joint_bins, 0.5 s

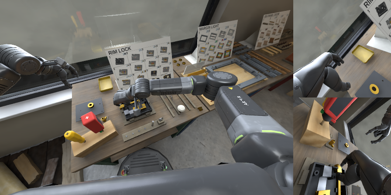R joints 78 20 -95 103 60 -40 3, 416 105 48, 21 9 -97, 8 99 11, 12, tips 15 29 123, 15 68 126, 7 45 63, -10 43 56, -22 42 51. L joints 71 68 -59 107 63 -71 37, 519 351 173, 0 0 -100, -100 0 0, 66, tips 15 -6 124, 24 -87 126, 6 -87 125, -10 -40 66, -22 -39 59. Torso joints 258. Base. Head -6 51. Camera 102 -5 557, 57 -6 -82, -10 -100 1

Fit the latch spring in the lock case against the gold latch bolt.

131 156 144 159 107 96 182 41 128 125 129 128 129 128 128 127 132 128 126 135 129 126 133 128 128 128 128 128 128 128 175 128 128 128 128 128 128 128 128 128 128 128 128 128 128 128 128 128 128 128 128 128
